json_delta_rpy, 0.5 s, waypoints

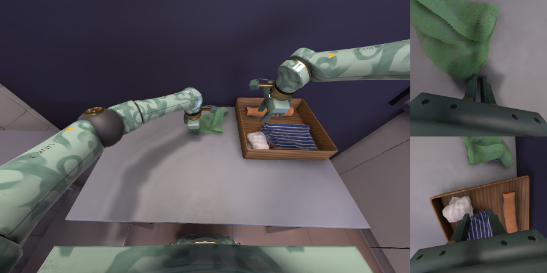R 552 -226 968, 25 5 -97, 97 0 25, 39. L 592 43 816, 9 -5 -100, -100 1 -9, 10. Base. Head 0 52. Camera 152 0 1337, 62 0 -79, 0 -100 0

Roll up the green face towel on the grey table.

{"right": {"position": {"x": 0.8, "y": 0.0, "z": -0.2}}, "left": {"position": {"x": 5.7, "y": 0.9, "z": -4.2}, "rotation": {"roll": 0.0, "pitch": 2.1, "yaw": 0.0}, "grip": 0.00}, "base": {"forward": 0.0, "left": -0.1, "turn_left": 0.0}, "head": {"pan": 0.1, "tilt": 0.0}}
